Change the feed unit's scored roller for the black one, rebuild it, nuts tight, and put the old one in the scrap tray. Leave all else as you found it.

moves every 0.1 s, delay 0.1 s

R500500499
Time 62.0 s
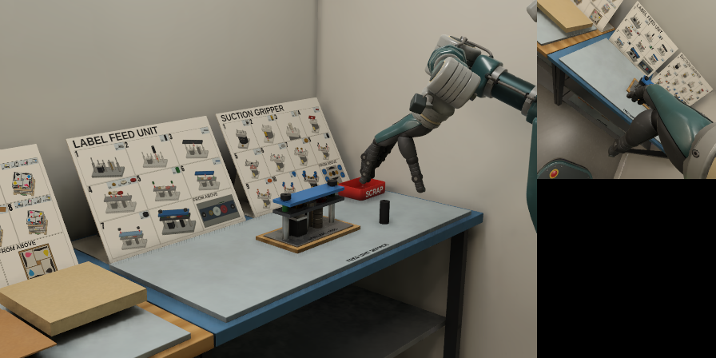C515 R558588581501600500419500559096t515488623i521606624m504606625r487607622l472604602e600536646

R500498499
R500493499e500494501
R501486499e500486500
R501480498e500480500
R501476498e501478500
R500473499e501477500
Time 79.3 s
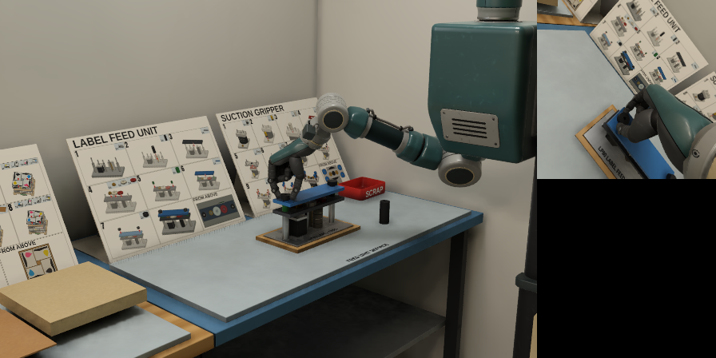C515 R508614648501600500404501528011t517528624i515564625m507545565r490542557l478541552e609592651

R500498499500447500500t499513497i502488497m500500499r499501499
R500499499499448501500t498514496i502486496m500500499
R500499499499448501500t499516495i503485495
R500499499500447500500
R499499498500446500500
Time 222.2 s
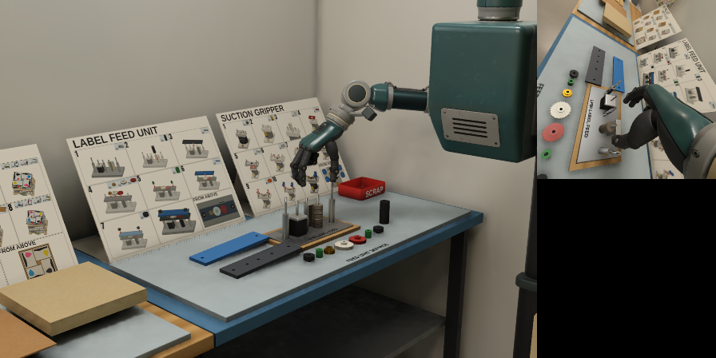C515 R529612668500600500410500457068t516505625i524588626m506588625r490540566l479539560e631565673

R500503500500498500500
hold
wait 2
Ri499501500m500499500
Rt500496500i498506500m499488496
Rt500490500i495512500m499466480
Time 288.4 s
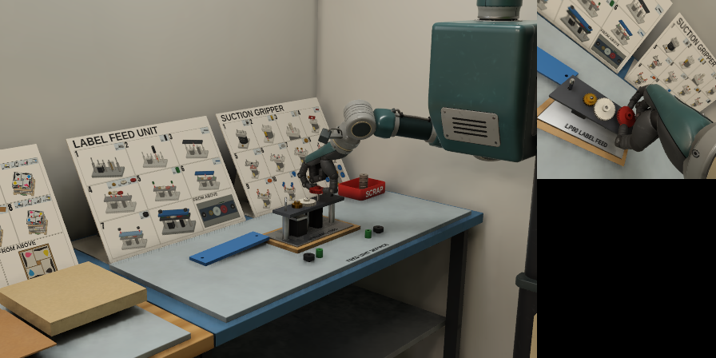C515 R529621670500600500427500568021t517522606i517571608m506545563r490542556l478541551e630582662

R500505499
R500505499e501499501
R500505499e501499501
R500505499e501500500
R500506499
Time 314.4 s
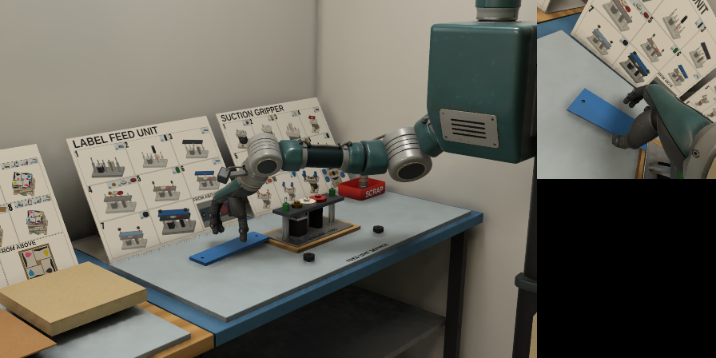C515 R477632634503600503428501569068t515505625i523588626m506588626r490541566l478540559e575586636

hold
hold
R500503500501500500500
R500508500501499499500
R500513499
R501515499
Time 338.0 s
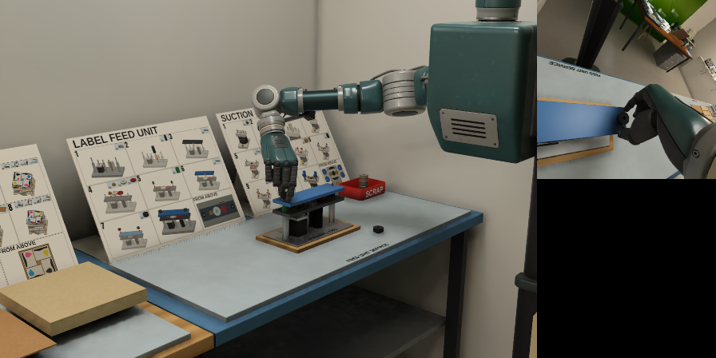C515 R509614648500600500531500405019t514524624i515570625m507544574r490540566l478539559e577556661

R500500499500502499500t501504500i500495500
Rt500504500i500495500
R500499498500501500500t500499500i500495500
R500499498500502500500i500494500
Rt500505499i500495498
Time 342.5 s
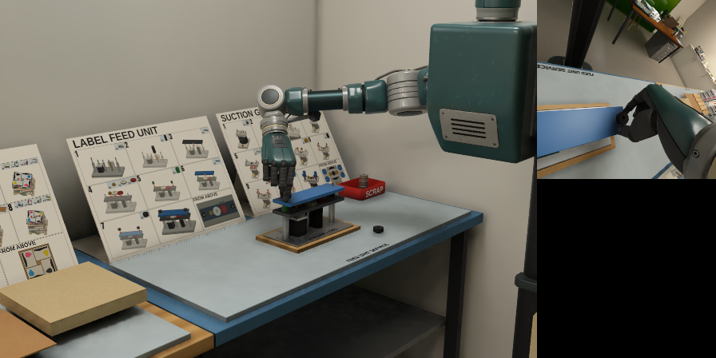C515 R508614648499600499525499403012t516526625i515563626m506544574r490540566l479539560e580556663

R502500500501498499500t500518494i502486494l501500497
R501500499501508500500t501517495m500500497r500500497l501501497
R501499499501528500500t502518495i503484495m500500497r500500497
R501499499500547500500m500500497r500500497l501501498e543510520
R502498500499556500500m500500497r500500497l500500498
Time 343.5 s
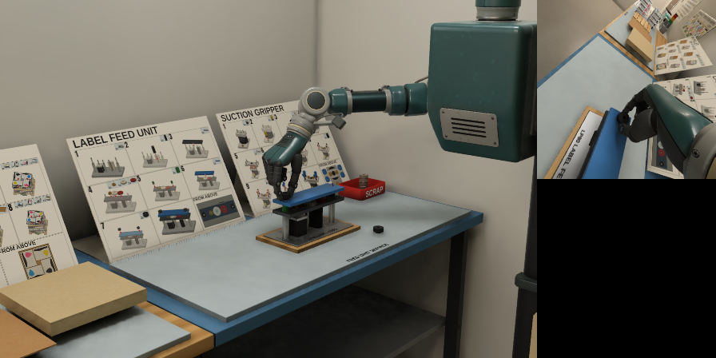C515 R509614649501600501420501439009t513530624i516563626m507544566r490541558l478540553e606560673

R501499497500543500500m500501497r500501498
R501499496500543500500t506516495l500501499
R501499496500544501500
R500499496500548501500r500502499
R500499496500553500500
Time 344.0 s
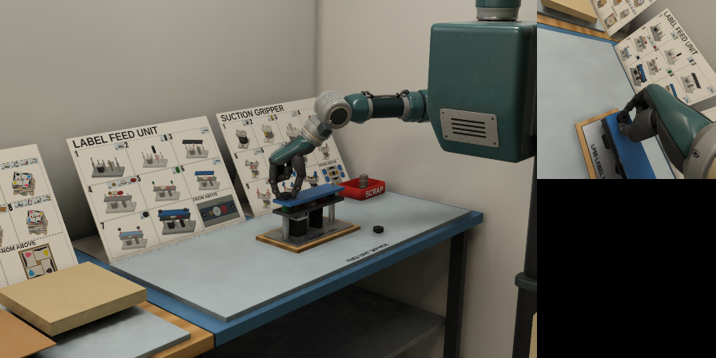C515 R509614649500600500403500523009t514530624i516563626m507545563r490542556l478542551e612566672

R499499496500556500500
R499500496500558500500e461522477
R499500496500558500500e455519473
R498500497500558499500e452517469
R498500497501546499500t506516495i502483494
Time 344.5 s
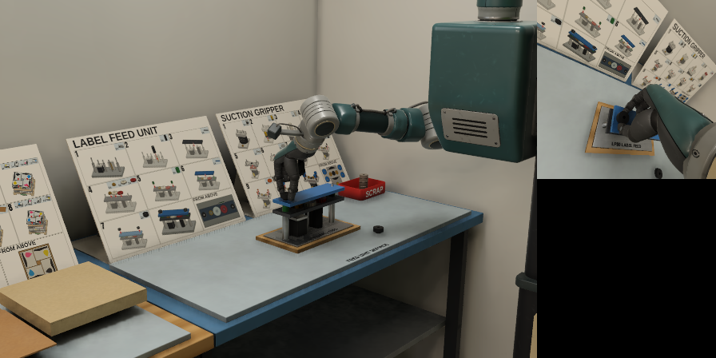C515 R509614649500600499468501595010t514529624i516563626m507545563r490543556l478542551e593577659

R499500497501524499500
R499499497
hold
hold
R498500498501498500500t503509498i501492498
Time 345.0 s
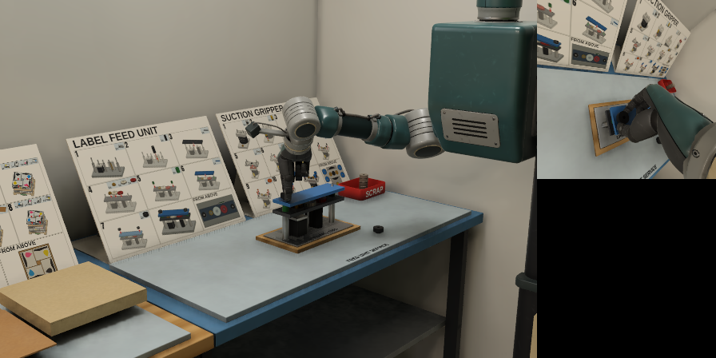C515 R509614649500600500489500599010t515529624i515563626m507545563r490543556l478542551e588578655

R498500498500492500500t499500500i501500500
R499499499500474500500t500499500i500501500
R499499499500455500500t500498500i500501500e536486527
R501499499501445500500t501498500i500501500
R501498499501443501500t500498500i500502500
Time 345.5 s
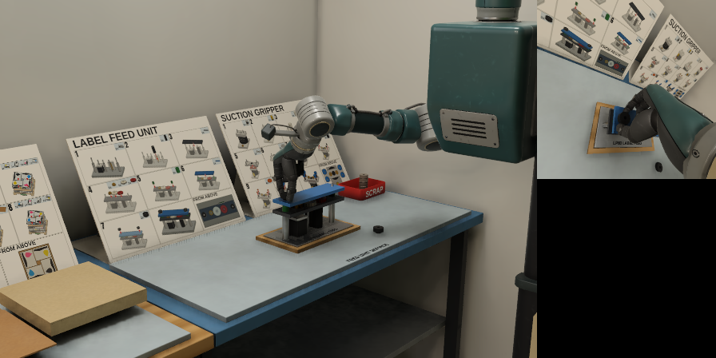C515 R509614649501600500439500579014t515526624i515566626m507545563r490543556l478542551e600574664

R500498498500442501500t500495500i500506499m500499504r500498504l501498502e539475524
R499498498500443500500t500497500i500505499m500499506l501498503
R499499499500448500500i500503500m500500507r500498507l501498506e518470517
R499499498500452501500m500500506
R499498499500455501500i500499500m500500505
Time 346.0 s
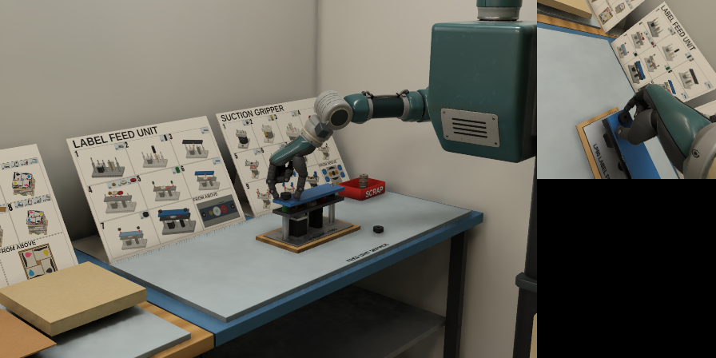C515 R509614649501600501400501495020t515523624i515571626m507544570r490541563l479539557e612560674

R499499499500457501500m500499503r500500502l500500502
R499499500500458501500m499500502r500500502l500500502
R499499499500456500500
R499499498500453500500m500500501r500500502
R499500497500449500500t500505500i500495500
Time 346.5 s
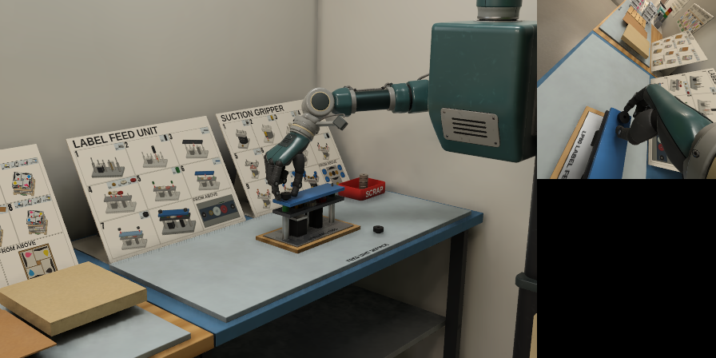C515 R509614649500600501433501425019t515523624i515570625m506543574r490541565l479539559e604558673

R499500497500445500500
R499500497500443500500t500505500i500495500
R499500497501443499500t500504500i500495500e442487476
R500500497501452499500t499499500i500495500
R501499498501472499500i500495500
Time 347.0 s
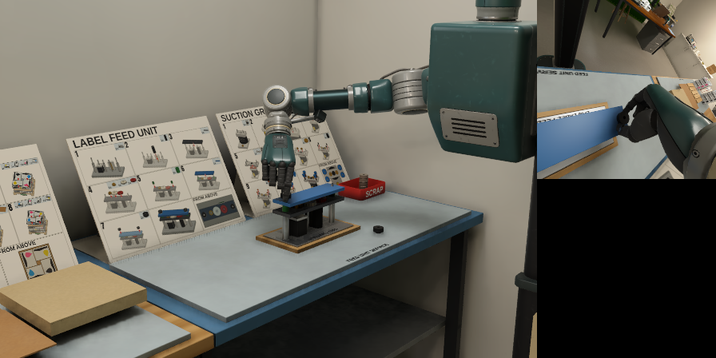C515 R508614648500600499522500403012t516527625i515564626m507543574r490541566l479539559e579555663

Rt499506499i500496499r500500499
R502499500501501500500t501515496i502492497m500500497r500500497l500500498
R501500500501514500500i502491496l501500497
R501500499501535499500t502515496i502489496m500500497r500500497
R502499499500551499500t502515496i501487496m500500497r500500497l501501497e546509522
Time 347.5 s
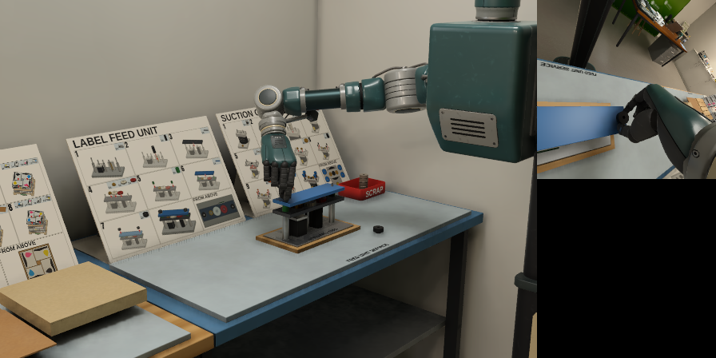C515 R508614649500600500518500402010t514529624i516563625m507543572r490541564l479539557e579555663

R502498500500557500500t504516496i502486496m500500497
R501498500500556501500m500500497r499500497l500500498
R501498499499553501500i502484495m500500497r499500497l500500498
R501498498499550501500i502484495m500500497l500500498e537496511
R501498498499546501500m500500497r500501497l500501498
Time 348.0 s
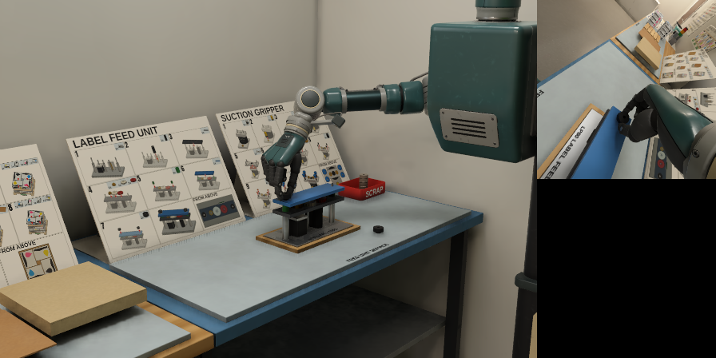C515 R509614649501600501424501435009t513530624i515564625m507544566r490540559l479540553e606558674

R501498498500543501500e521501503
R502499497500542501500t505515496m500501498l500501499
R502499497500543500500
R501499497499543500500m500501498r500501499l500501499
R501499497500546501500
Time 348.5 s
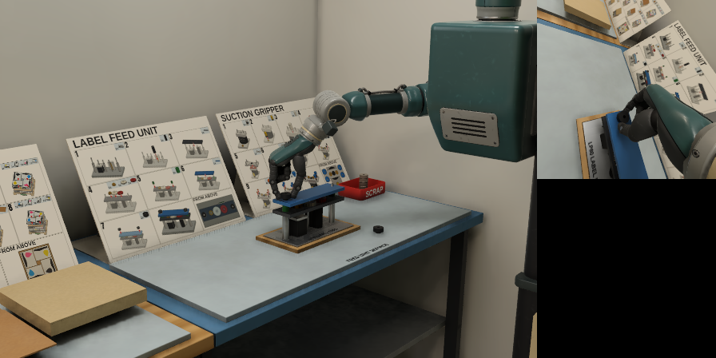C515 R509614649501600500400501506009t514530624i515564626m507545563r490542557l478541551e612561674

R501499497500552501500
R500499497500557501500
R500500497500558500500e461522479
R500500498500558500500
R500500499500558500500
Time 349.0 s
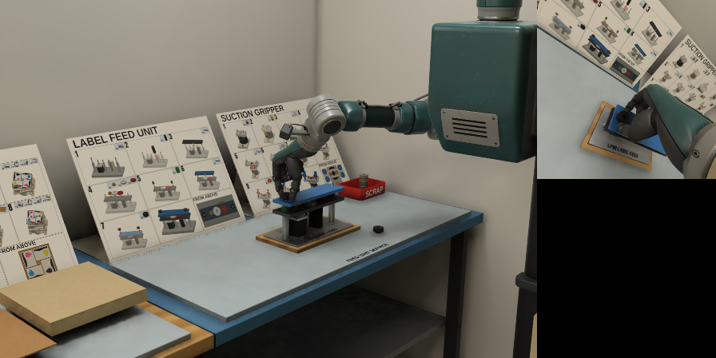C515 R510614649500600499449501586010t515530625i516563625m507545562r490542556l478542551e598572664

R500500498501546500500t502508498i501492498e464512475
Rt500501500i500501500
R500499499501492500500t501500500i500502500
R500499500501465500500t501499500i500502500
R500499500501449500500t501499500i500502500
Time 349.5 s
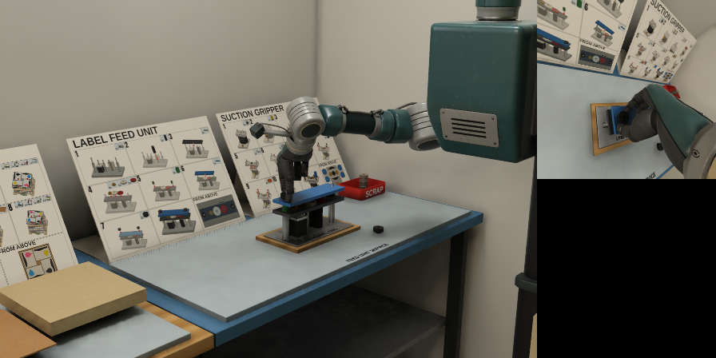C515 R509614649500600500465500594013t516527625i515566626m507545562r490542556l478542551e594574661

R499499499501443500500t500498500i500503500e542479528
R499498498500442500500t499495500i500505500m500499504r500500503l500499503
R499498497500442500500t499496500m500499506r500499504
R499498497500446501500i500502500m499500507r500497505l501498506e524473516
R499498498500452502500m499500506r500499505l500499503e513470514
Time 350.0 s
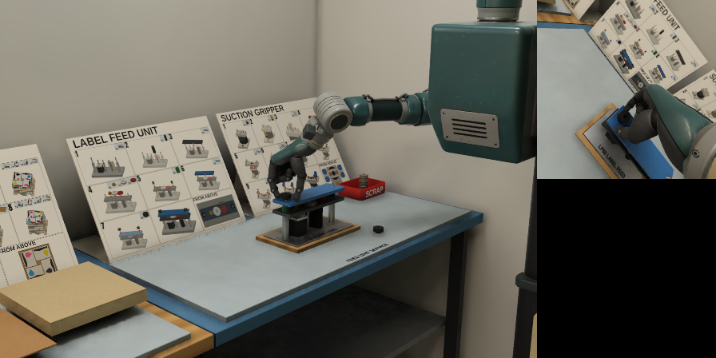C515 R509614649502600501404501529019t515523625i515571626m507544567r490541559l478541554e609565671

R499498499499456501500m500500505r500500504l500500503
R499499499499458501500m500499504r500501503l500500502
R498499499500459501500m500500502r500500502
R499499499500459501500m500500501r500500502
R499498498500456500500l501500501
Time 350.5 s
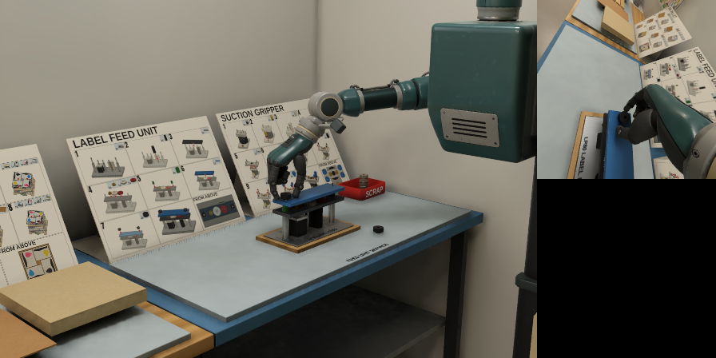C515 R509614649501600501412501453019t515523625i516571626m506543573r490540565l478540558e610555676

R499499497500454500500t500502500i499499500m500500501l501499501
R499500497500450500500t500507500i499494500
R499500497500446500500
R499500497501443500500t500506500i500493500
R499500497501443500500t500501500i501493500e443489475
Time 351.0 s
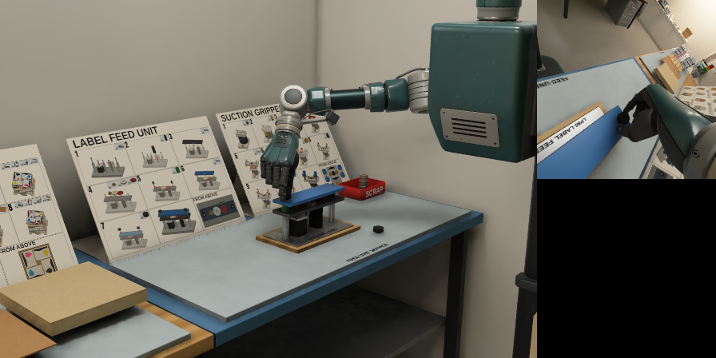C515 R509614649500600500490500400012t515528625i515566626m506543574r490540566l479539559e588556668

R500500497501456499500t500503499i501497499
R500499498501476499500t499510497i501493497m500500499r500500499
R501500499501493499500t500517495i502489496m500500497r500500497l500500498
R501499499501502500500t500520494i502486495l501500497
R501499499501518500500m500500497r500500497
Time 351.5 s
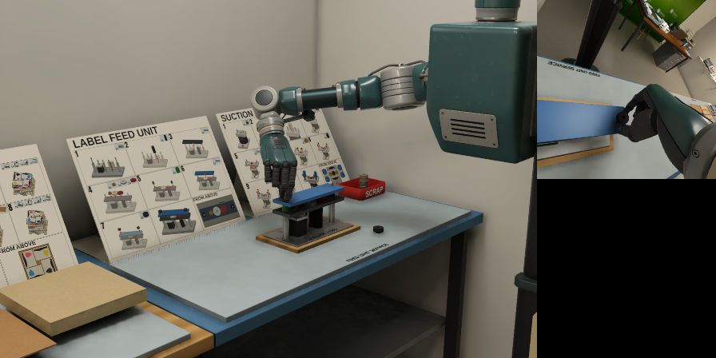C515 R508614649500600500529500404009t516529625i516563625m506543572r490540564l479539557e577553662

R501499499501539500500t501518495m500500497r500500497l501501497e535506519
R502498500500553500500m500500497r500500497
R501498500499557500500m500500497r500500497l500500498
R501498499499555501500t504517495i502485496m500500497r500500497l500500498e549503517
R501498499500552501500
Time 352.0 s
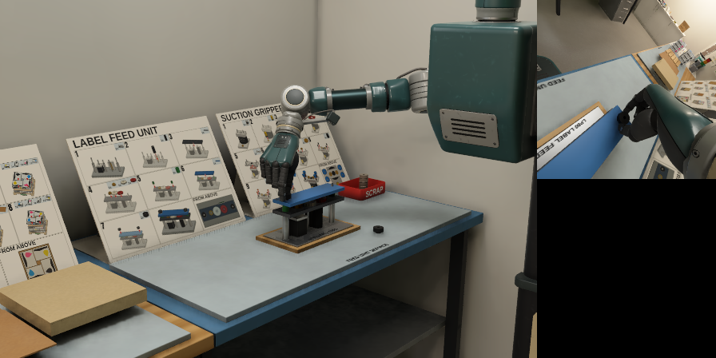C515 R509614649501600500456501410009t513530624i515563625m507544568r491540560l479539554e594556671

R501498498500548501500t505517495m500500497r500501498l500501498
R501498498499544501500
R501499498500541501500e518500503
R501499498500540500500t506516495i503484495m500501498r499501499l500501499
R501499498500541500500
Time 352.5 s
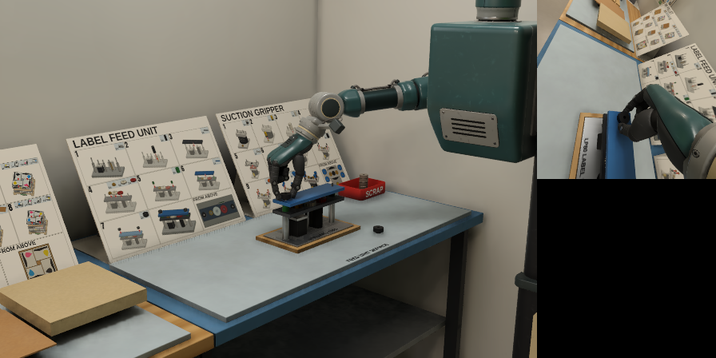C515 R509614649501600500403501478009t514530624i515564626m507544564r490541557l479541552e612555676

R501499498500541500500
R501499497500545500500r500501499
R501499497500551500500
R500499497501556500500
R500500498501558500500e461522480
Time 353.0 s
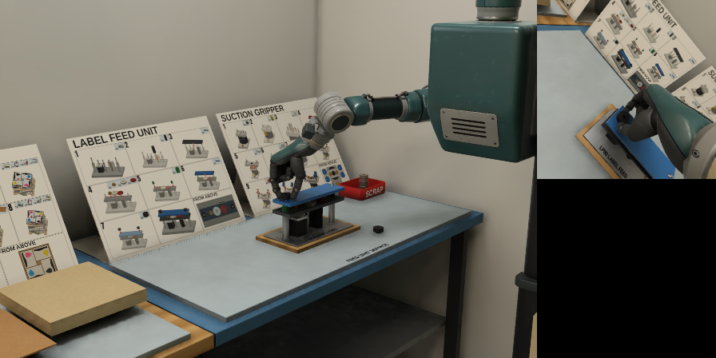C515 R509614649500600499419501559009t515530624i516564626m507545563r490542556l478541551e606565671

R500500498501558499500
R500500498500558499500
R500500498500546499500
R500500499501524499500
hold
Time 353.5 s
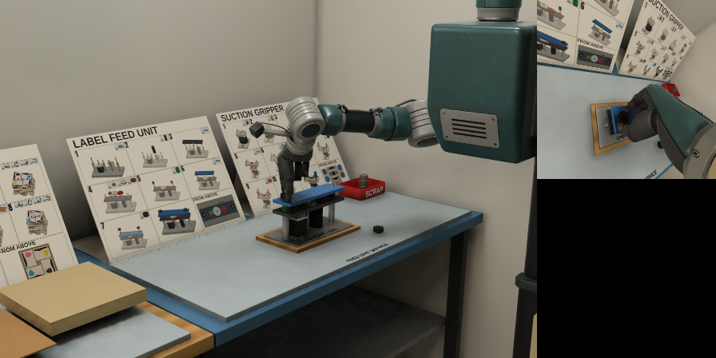C515 R509614649499600500488500599009t515530624i516563626m507545563r490542556l478541551e589574659

hold
R500500499
Rt502509498i501493498
R500500499500497500500t499500500i500501500e501496503
R499499499500484500500t500499500e511492511
R499499499500464500500t500499500i500501500
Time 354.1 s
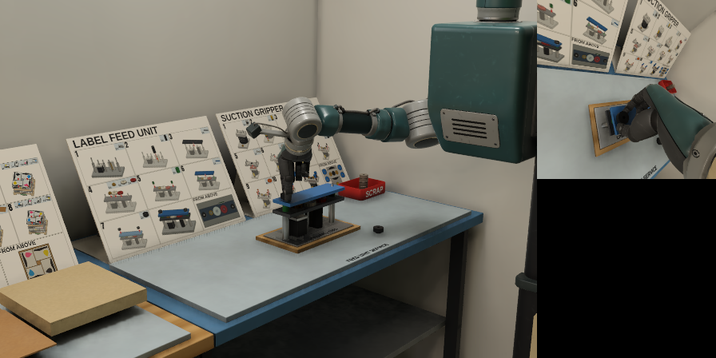C515 R510614649500600500487500599011t515528625i516563626m507545563r490542556l478541551e589573659

R500499499501449500500t500498500i500502500
R500499499501443500500t500498500i500502500e543479526
R500499498500442500500t500495499i500506499m500499504r500499502l500500502
R499499498500443500500t499496499m500500506r500498506l500499503
R499498497500446501500t499498500i499503500m500500506l500498506e523471516
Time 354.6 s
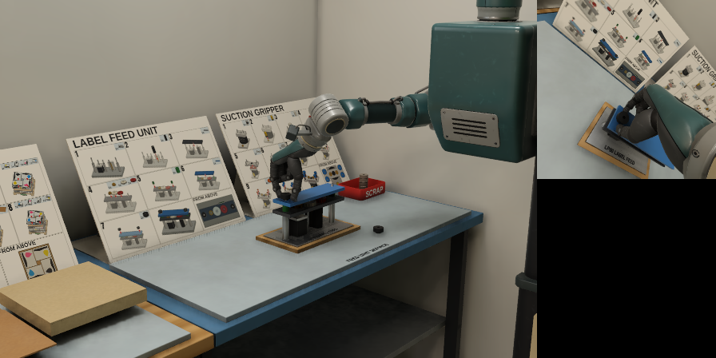C515 R509614649501600500417501556016t516525625i516567626m507544564r490542557l478541551e606565671

R499498498500452501500m500500506
R499498500500457501500t500501500m500499505r500500502l500500503
R499499499500460501500r500500502l501500502
R499499499500461500500r500500502
R499499499500461500500r500500502
